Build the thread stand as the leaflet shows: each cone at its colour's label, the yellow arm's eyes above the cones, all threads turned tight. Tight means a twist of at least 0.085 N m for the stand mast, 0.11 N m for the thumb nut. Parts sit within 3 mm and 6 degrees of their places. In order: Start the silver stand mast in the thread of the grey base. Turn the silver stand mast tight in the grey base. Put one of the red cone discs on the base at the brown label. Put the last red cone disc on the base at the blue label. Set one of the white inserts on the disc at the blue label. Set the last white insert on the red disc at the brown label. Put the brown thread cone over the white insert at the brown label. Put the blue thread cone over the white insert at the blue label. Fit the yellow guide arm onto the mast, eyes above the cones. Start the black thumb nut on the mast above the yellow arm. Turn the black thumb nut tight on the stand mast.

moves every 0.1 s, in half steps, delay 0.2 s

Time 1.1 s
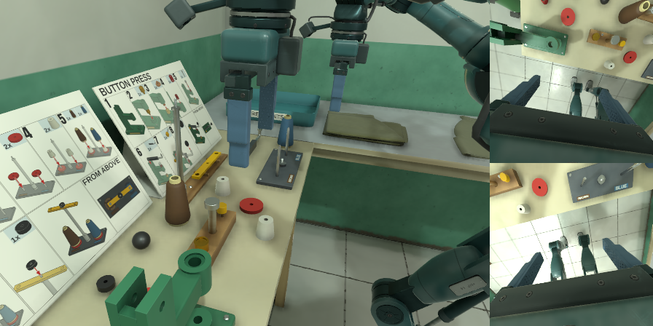C527 R549548415499600500530500595110e598492473 L502539336500600500530500595110e550497280

hold
R500494500 L500494500
R500480500e500482500 L500480500e500482500
R500464500e500464500 L500464500e500464500
R500454500e500454500 L500452500e500454500
R500450500e500454500 L500450500e500454502
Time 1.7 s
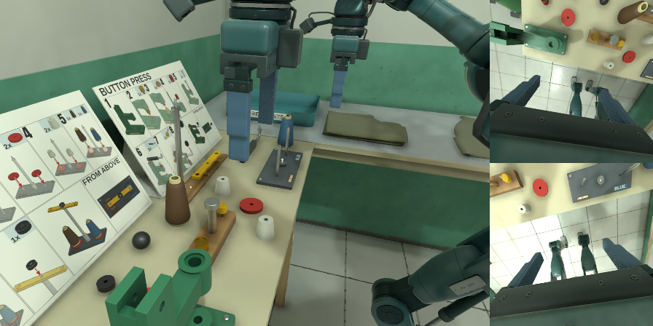C527 R549544415499600500530500595110e598488473 L501534336500600500530500595110e550493280

R500452500e500456500 L500454500e500456502
R500464500e500460500 L500464500e500460500
R500480500e498470500 L500480500e500472498
hold
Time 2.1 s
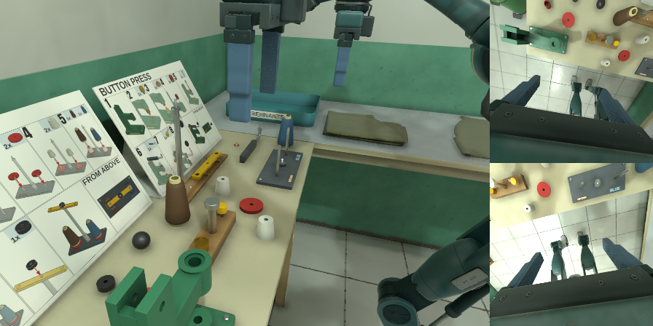C527 R549534415499600500530500595110e598478472 L502524336500600500530500595110e550484280

hold
hold
hold
hold
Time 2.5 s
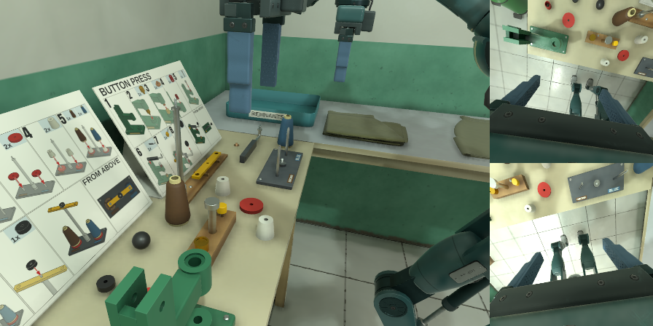C527 R549533415499600500530500595110e598477473 L501524336500600500530500595110e550482280

B504498500
R500500500 B513493500
B525485500
B537478500
B545473500
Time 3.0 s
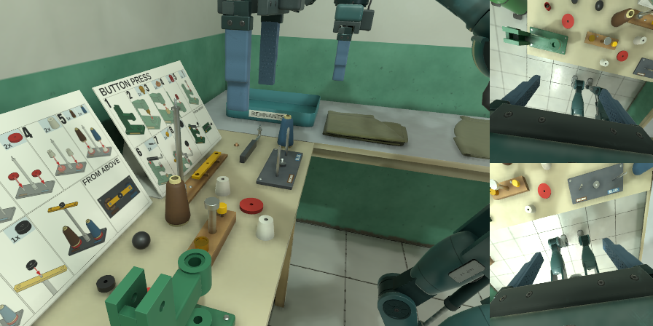C527 R547533418499600500530500595110e594476477 L499523338499600500530500595110e546482285

B550471500
B551470500
B549472500
B544475500
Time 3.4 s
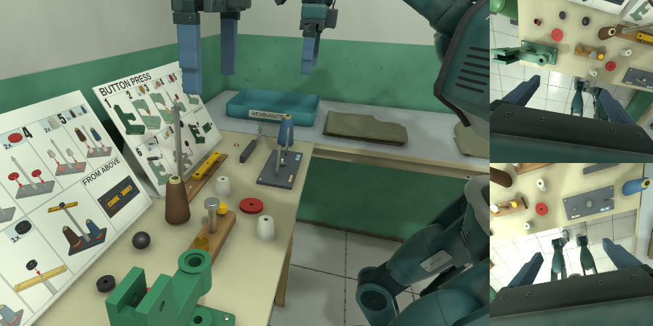C527 R531533436499600500530500595110e578476495 L483524356500600500530500595110e530482303

B536480500
B524486500
B511493500
hold
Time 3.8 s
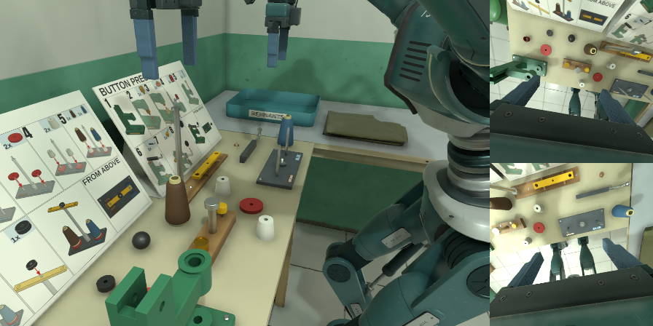C527 R516533451500600500530501595110e565477509 L469524371500600500530500595110e517482316

hold
hold
hold
hold
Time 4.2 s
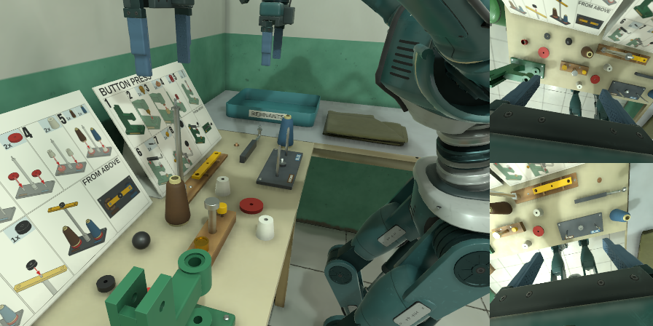C527 R516533452499600500530500595110e565477509 L468524372500600500530500595110e517482317

hold
R505504515 L498506513500498500460
R510508535 L495514531500498500460
R516514560 L493524554500492500460
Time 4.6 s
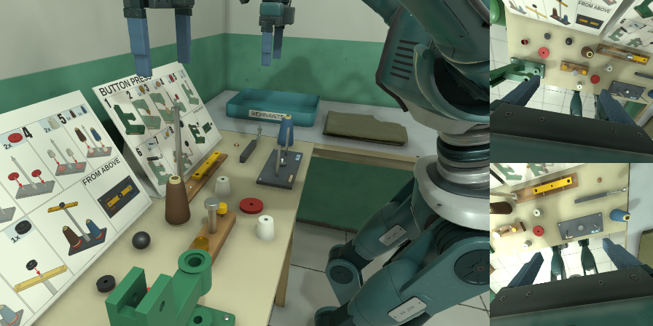C527 R516533452499600500530500595110e566477510 L468524372500600500530500596109e517482317

R521520578 L491532568500486500460
R527522589e558524555 L489538579500484500460
R528522593e564524552 L488540583500484500466
R526522595e565528548 L488540583500482500500
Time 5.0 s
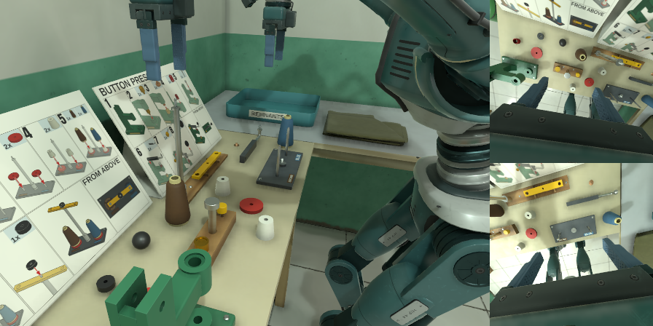C527 R520537466499600500530501595110e575482521 L466530385500600500523500597073e511483328

R526524595 L488540583500482500500
R528522595 L489538579502484500500
R528522593 L490534573502486500500
R526522593 L493524554
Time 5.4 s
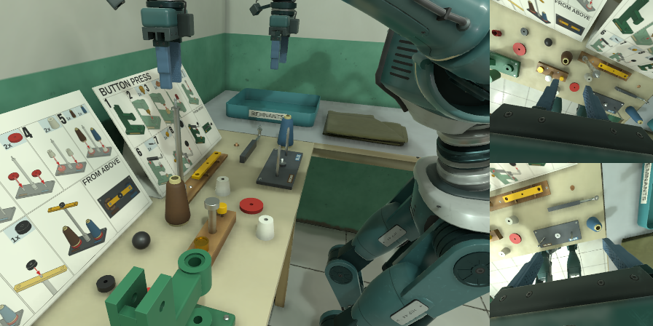C527 R525542487499600500530501595110e589489531 L463538403500600499510501600044e507486344

R526522595e558528520 L496516535500496502500
R526522593 L497508517
R528522591
R525522589
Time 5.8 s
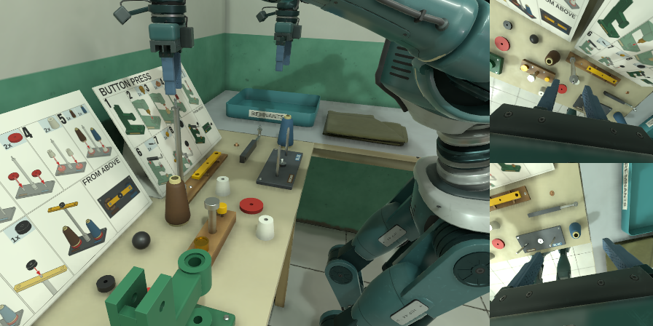C527 R531547507499600500530501595110e603496536 L462543413500600500504500600044e505489352

R522520581
R517516562
R513510540
R505504519
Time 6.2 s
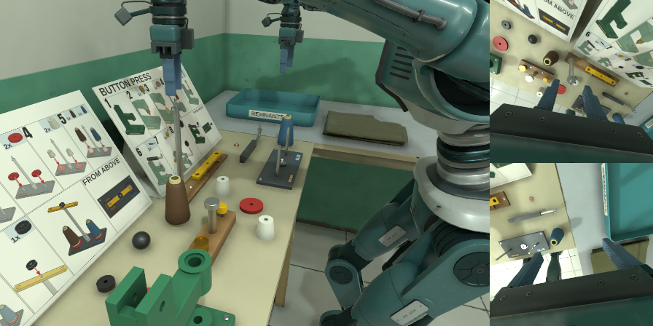C527 R536551526499600500531501595110e611502538 L462543414500600500504500600044e505489352

R501500506
hold
hold
hold
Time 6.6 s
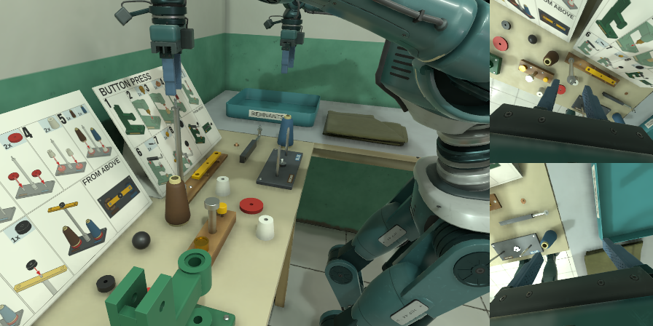C527 R537552530499600500531500595110e612503538 L462543413500600500504500600044e505489352

hold
R500500498
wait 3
L502516500500500500487
L502534500500500500485e498506498
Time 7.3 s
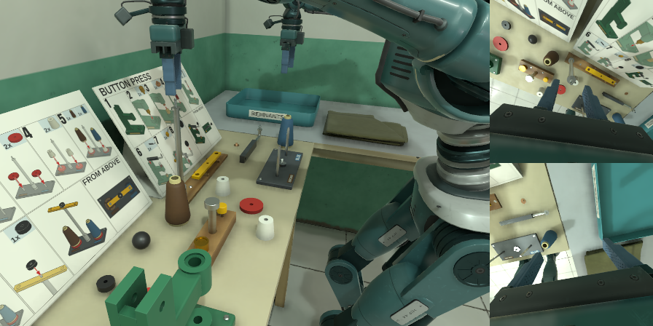C527 R537552529499600500531500595110e612503538 L462543413500600500504500600044e505489352

L500556500
L500566502
L502564500
L502550500
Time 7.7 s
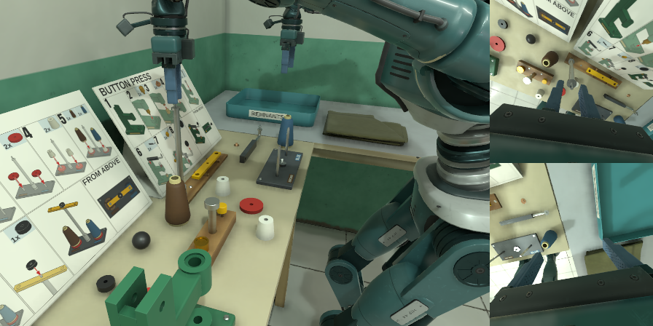C527 R537552529499600500531500595110e612502538 L462552414500600500504500600029e504492352

L500536500
L500526500
L500514500
hold
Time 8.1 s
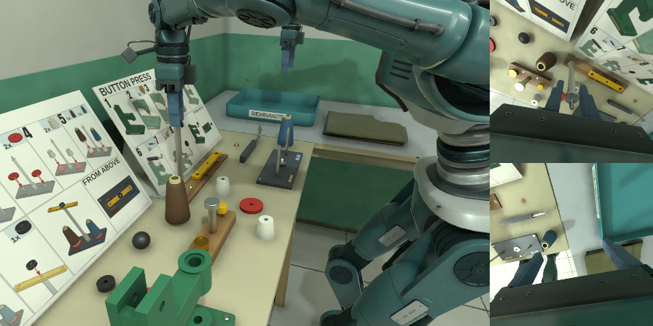C527 R537552529499600500531500595110e612502538 L462562414500600500504500600029e503496352

hold
L500500500500500500471
hold
hold
hold
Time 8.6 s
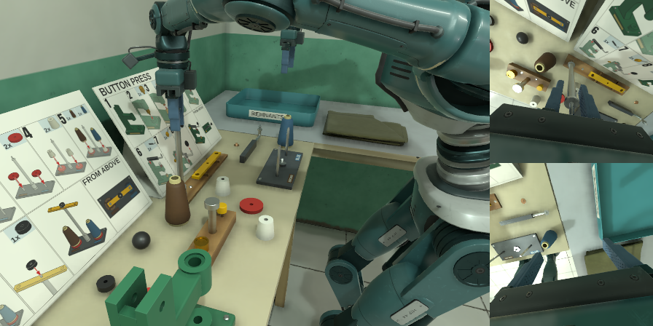C527 R537552529499600500531500595110e612503538 L462563414500600500504500600024e503497351

hold
hold
L500482500
L500466500
L498454500
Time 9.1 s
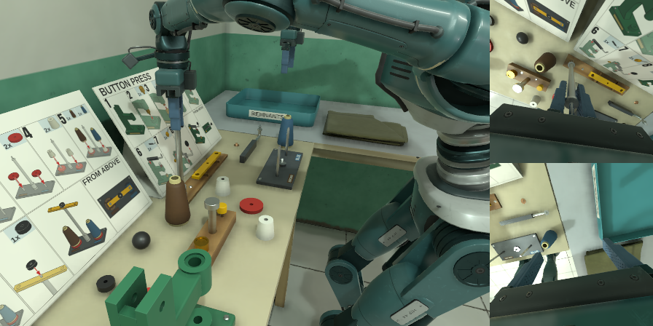C527 R537552529499600500531500595110e612503538 L462563414500600500504500600019e503496351

L500448500
L505442503
L512440508
L523448516500498500500
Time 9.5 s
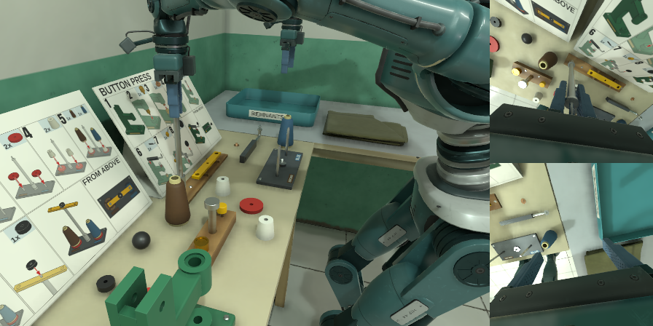C527 R537552529499600500531500595110e612502538 L462553414500600500504500600019e504492351

L532456523500494500500e512468508
L543470527500488500500
L552478534500482500500
L564488544500476500500
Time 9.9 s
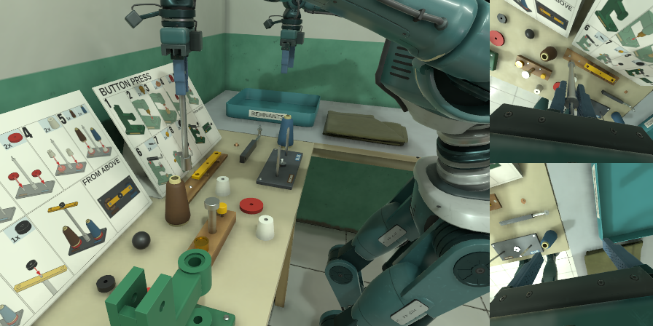C527 R537552529499600500531500595110e612502538 L468542417500600500501500600019e506485353

L575498550500472500500
L584506555500470500500
L587512556500468498500
L589514558502466498500e516480544
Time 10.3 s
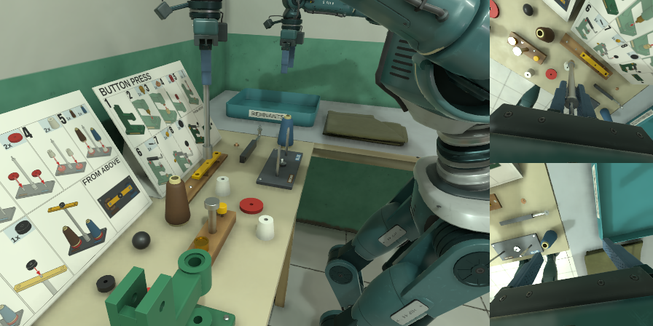C527 R537552529499600500531500595110e612502538 L482541427499600500482500598019e508481357

L589516558502466498500
L589516558500466500500
L589516558500466500500
L589518558500468500500
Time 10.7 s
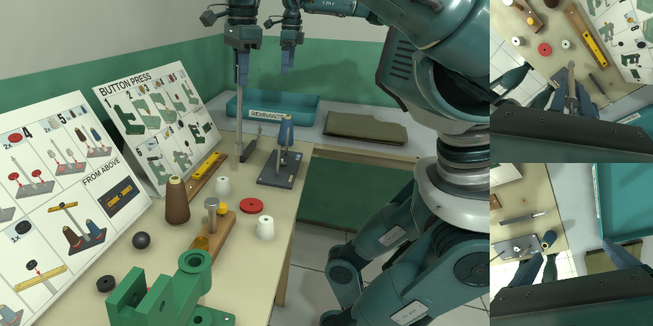C527 R537552529499600500531500595110e612503538 L502545440500600500458500591019e512478368

L587518556500468498500
L580520553500472498500e530490560
L569520547502480500500
L548522530502490500500
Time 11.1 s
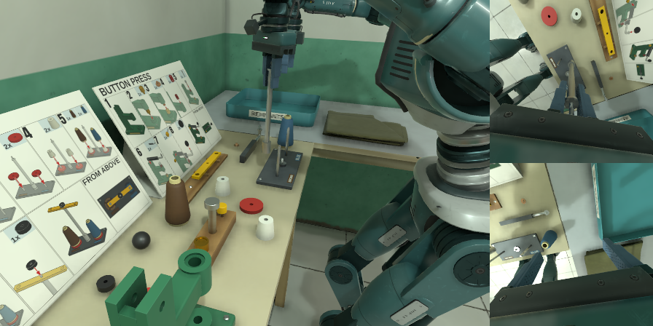C527 R537552529499600500531500595110e612502538 L521549452500600500438501578019e518476381

L525522514500496500500
L509514505
hold
hold
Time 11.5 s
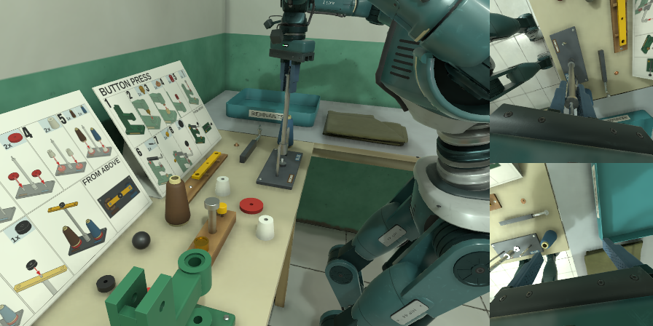C527 R537552529499600500531500595110e612502538 L529554458500600500432500574019e520477387

hold
L498500500
L500506500
L500510500
L500510500
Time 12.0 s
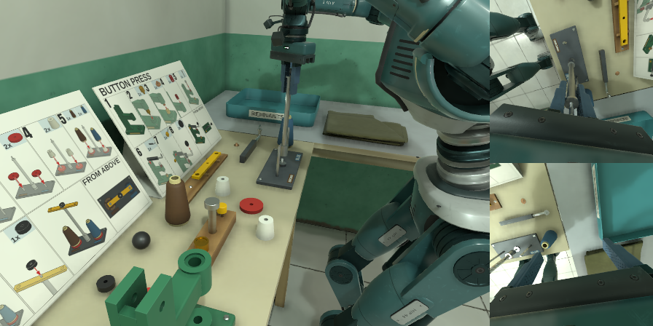C527 R537552529499600500531500595110e612502538 L529554458500600500432500574019e520477387

L500510500
L502510500
L500510500
L500508500
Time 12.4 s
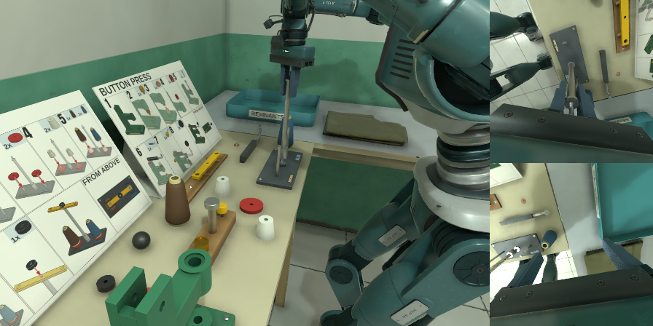C527 R537552529499600500531500595110e612502538 L529557458500600500432500574019e520478388

L500498500
hold
hold
hold
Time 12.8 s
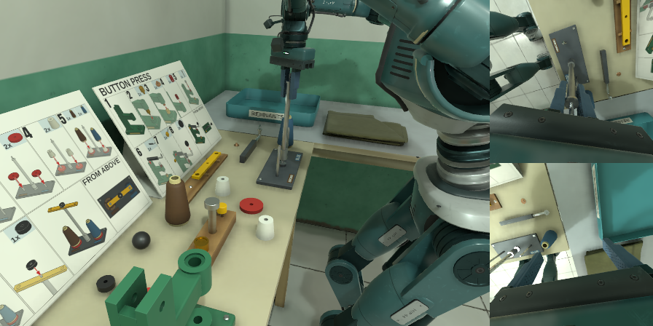C527 R537552529499600500531500595110e612502538 L529557458500600500432500574019e520478388

hold
L500500500
hold
L500492498
L500486498
L500486500
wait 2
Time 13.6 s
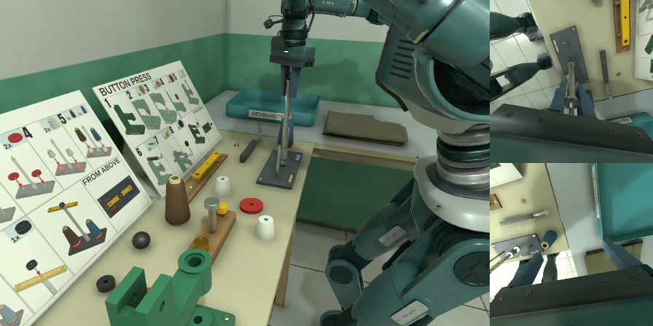C527 R537552529499600500531500595110e612502538 L529556458500600500432500574019e520477387

hold
L500502500500500502500
L500506500
L500510500
L500510500
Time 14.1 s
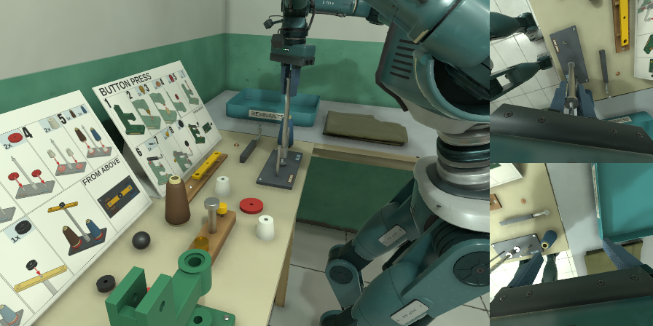C527 R537552529499600500531500595110e612502538 L529556458499600500432499574019e520477387

L500508500
L502508500
L502510498
L500510498
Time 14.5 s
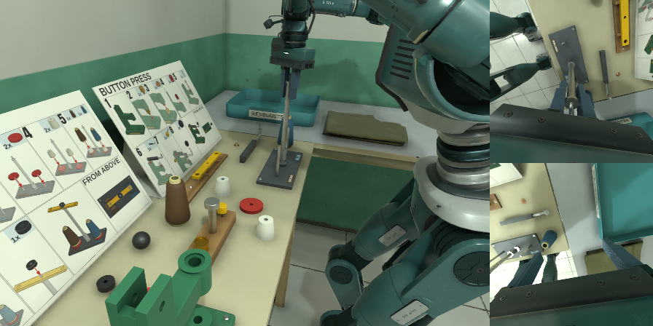C527 R537552529499600500531500595110e612502538 L529558458499600500432499574019e520478388

L500508500
L500508502
L500498500
hold
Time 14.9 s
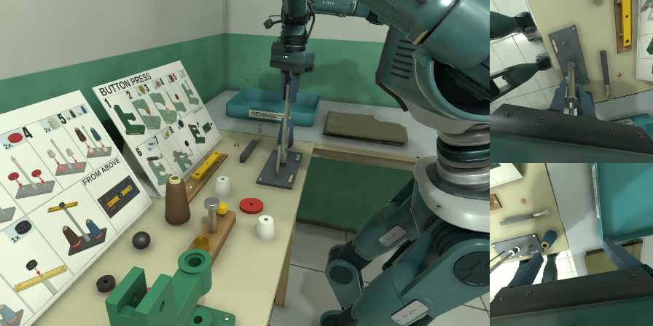C527 R537552529499600500531500595110e612502538 L529559458499600500432499574019e519479388

hold
hold
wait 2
L500498498498522500500
L500498498498548500500
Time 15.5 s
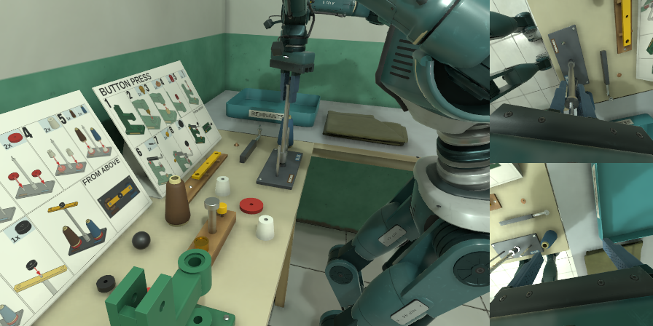C527 R537552529499600500531500595110e612502538 L529559458499600500432499574019e519479388

L500498500500574500500
L500500500500590500500
L500500500500598500500e487520494
L500500500500600500500
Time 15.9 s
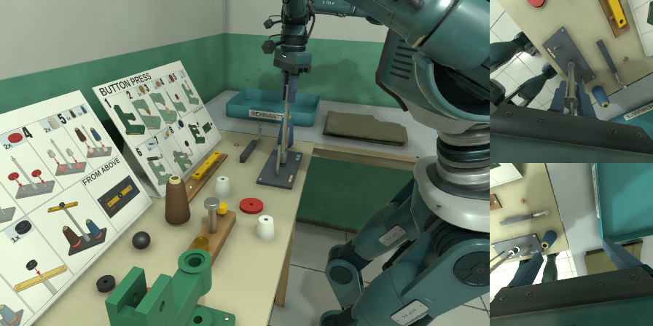C527 R537552529499600500531500595110e612502538 L529559458499600500476500597019e517483387

L500500500502600500500
L500500500502600500500
L500500500500600500500e491518497
L500500500502600500500
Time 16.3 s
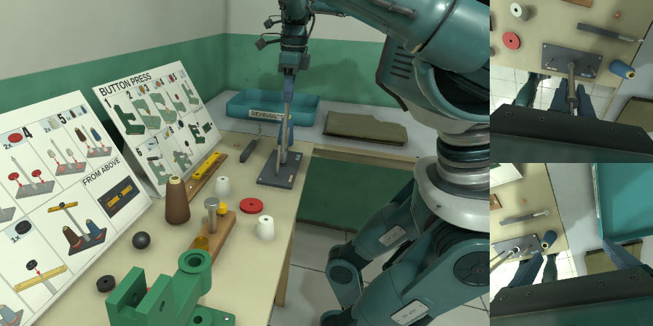C527 R537552529499600500531500595110e612502538 L529560458499600500549500587019e514488386

L500500500502600500500
L500500502500598500500
L500500500500582500500
L500500500502562500500
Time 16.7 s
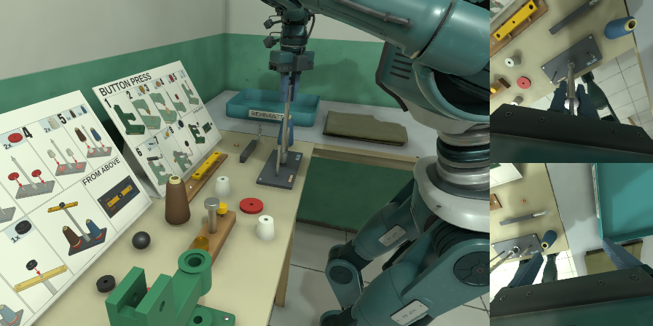C527 R537552529499600500531500595110e612502538 L529560458499600500595501532019e512492386

L500500500500534500500
hold
hold
L500500500500500500511
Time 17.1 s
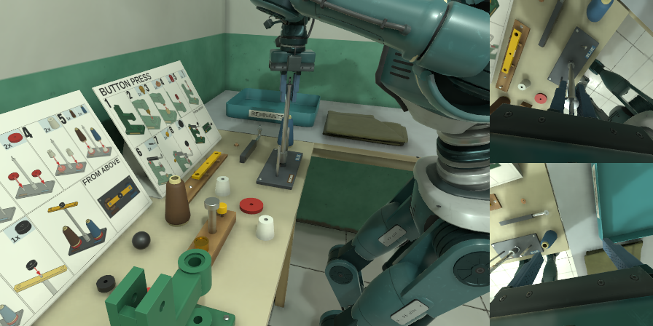C527 R537552529499600500531500595110e612502538 L529560458499600501600500503019e511494385

hold
hold
hold
L502500500500496500500
